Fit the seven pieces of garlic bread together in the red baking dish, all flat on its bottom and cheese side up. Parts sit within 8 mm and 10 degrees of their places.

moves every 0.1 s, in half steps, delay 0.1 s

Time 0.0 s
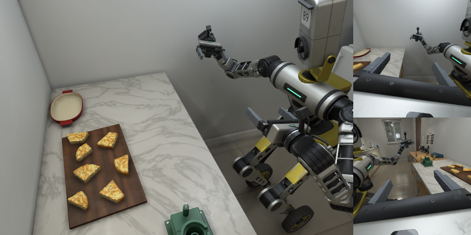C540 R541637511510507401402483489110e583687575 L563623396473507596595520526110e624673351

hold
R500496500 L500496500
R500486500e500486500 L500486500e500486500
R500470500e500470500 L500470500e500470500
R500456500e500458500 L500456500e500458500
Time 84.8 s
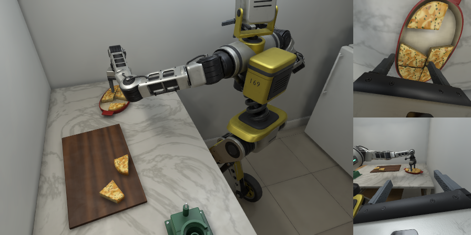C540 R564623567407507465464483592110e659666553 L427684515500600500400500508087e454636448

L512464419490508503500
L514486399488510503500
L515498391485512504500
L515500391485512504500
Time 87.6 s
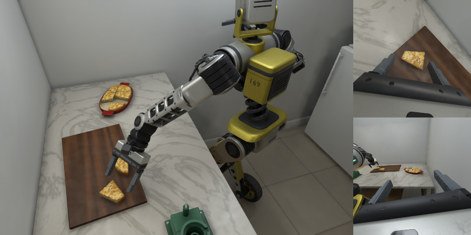C540 R564623567407507465464483592110e659666553 L447677368456577454419488558087e522585383

L500500500
hold
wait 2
L498502500502500496500
L496504500507502491500
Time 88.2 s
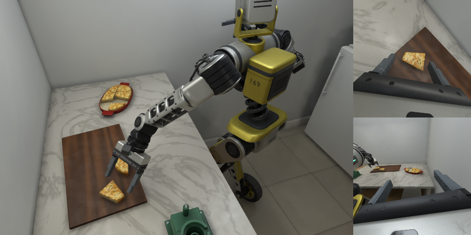C540 R564623567407507465464483592110e659666553 L447677368456577454419488558087e523585383

L494508497516502484500
L492510497521502478500
L491510495523502477500
L488510497525500479500e460494513
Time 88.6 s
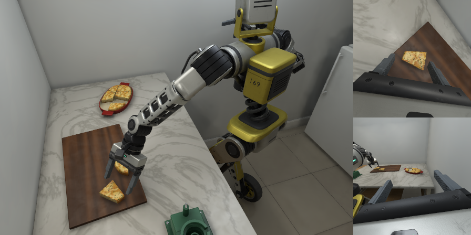C540 R564623567407507465464482592110e659666553 L446679368464585462419492558087e515579387

L489512495525500477500e486528486
L488514497527502475500
L488514499529502473500
L490514501530500471500
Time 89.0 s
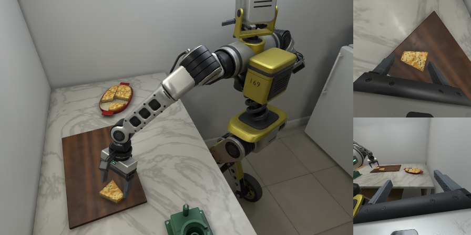C540 R564623567407507465464483592110e659666553 L444681366480596479418495557087e510583387

L490518499525500475500
L492526499520500480492
L496528500514500487500
L498528500
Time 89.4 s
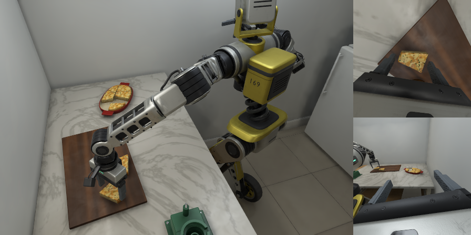C540 R564623567407507465464483592110e659666553 L442685366497600498417499556078e504594383

L500520500
L500510500
hold
L500500498500500500495
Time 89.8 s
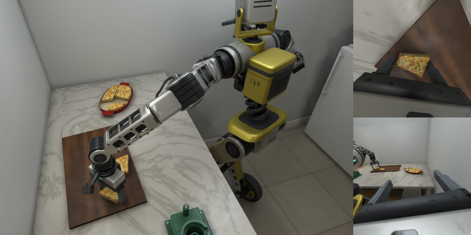C540 R564623567407507465464483592110e659666553 L441689366500600500417500556079e501597383

hold
hold
L500500500500500500494
hold
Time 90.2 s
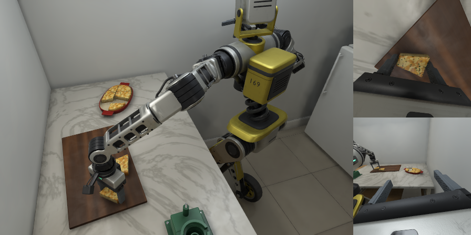C540 R564623567407507465464483592110e659666553 L441689366500600500417500556075e501597383

L500500500500500500493
hold
hold
hold
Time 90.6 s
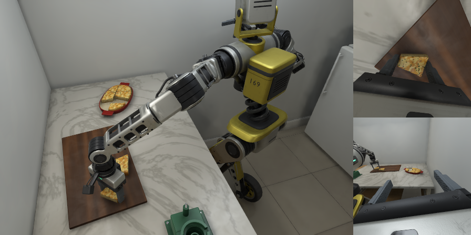C540 R564623567407507465464483592110e659666553 L441689366500600500417500556069e501597383

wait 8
L500498500
L500496500
L500492500
L500488500
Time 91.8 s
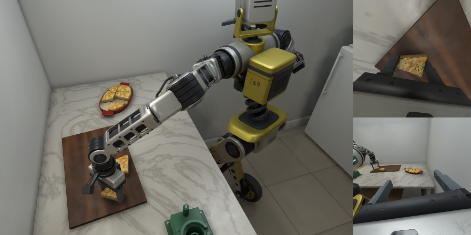C540 R564623567407507465464483592110e659666553 L441689366500600500417500556067e501597383

L500480502
L499470506
L496462530500498500500
L493462556500494500500
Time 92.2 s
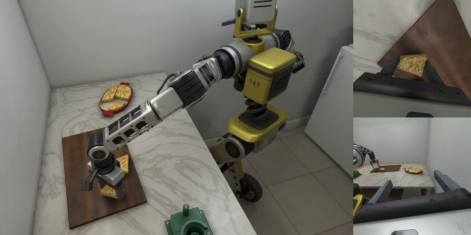C540 R564623567407507465464483592110e659666553 L441685367500600500417500556067e502595383

L490476583500492500500
L489492597500492500500e488476515
L488502605500492500500e480484516
L487504607500492500500
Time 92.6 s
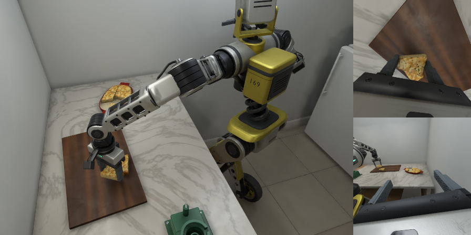C540 R564623567407507465464483592110e659666553 L439680382500600500415500552067e502588386

L487504607500490500500
L487502607502490500500
L487502607502492500500
L487502607500492500500e459508519
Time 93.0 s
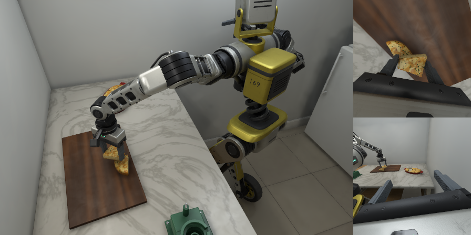C540 R564623567407507465464483592110e660666553 L437680405500600500411500546067e495585391

L487504607500490498500e456518517
L485504607502490500500
L487502607502490500500
L487502607500492500500
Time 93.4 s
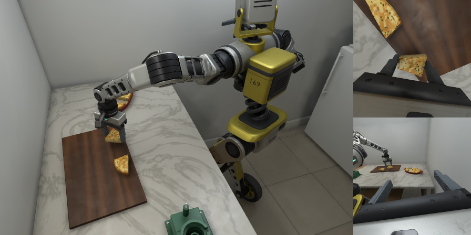C540 R564623567407507465464482592110e659666553 L434681428500600500409500541067e486588395

L488502605500492500500
L486504605502490500500
L487502607502490500500
L487504607500490500500
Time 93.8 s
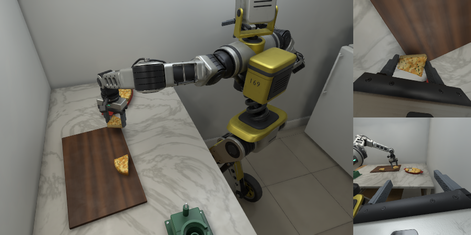C540 R564623567407507465464483592110e659666553 L431681451500600500406500535067e474598401

L485504607500490500500
L485504607500492500500e456652567
L487502607500492500500e463632588
L489502609500492502500
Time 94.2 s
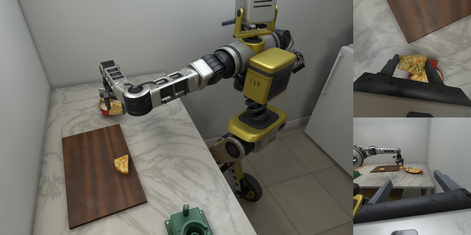C540 R564623567407507465464483592110e659666553 L428682473501600500404501528067e464626411

L490504602500492502500
L489502591500494500500
L492500568500494500500
L497500546
